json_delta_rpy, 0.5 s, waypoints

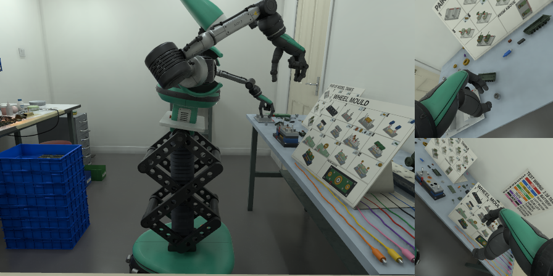R 331 -344 1125, 1 0 -100, 97 26 1, 68, tips 15 5 124, 23 88 125, 6 88 125, -10 40 66, -21 39 59. L 457 432 858, 1 1 -100, -100 0 -1, 27, tips 15 -26 125, 23 -68 126, 6 -68 125, -10 -41 66, -21 -39 59. Base. Camera 60 -1244 1164, 2 97 -26, 100 -2 2

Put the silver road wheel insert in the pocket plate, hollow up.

{"right": {"position": {"x": 0.1, "y": -0.4, "z": -0.1}, "rotation": {"roll": 0.0, "pitch": -0.2, "yaw": 0.0}, "thumb": {"thumb_x": 0.0, "thumb_y": 0.3, "thumb_z": 0.0}, "index": {"index_x": 0.9, "index_y": 0.1, "index_z": 0.0}, "little": {"little_x": 0.0, "little_y": -0.4, "little_z": 0.0}}, "left": {"position": {"x": 2.9, "y": -15.6, "z": -37.7}, "rotation": {"roll": -0.4, "pitch": 0.0, "yaw": 0.5}, "grip": 0.29, "thumb": {"thumb_x": 0.1, "thumb_y": 0.4, "thumb_z": 0.0}, "index": {"index_x": 0.7, "index_y": 0.0, "index_z": 0.6}, "middle": {"middle_x": 0.0, "middle_y": -0.1, "middle_z": 0.0}, "ring": {"ring_x": -0.1, "ring_y": -0.1, "ring_z": -0.4}, "little": {"little_x": 0.2, "little_y": -0.6, "little_z": -0.6}}, "base": {"forward": 0.4, "left": -0.2, "turn_left": 0.0}}
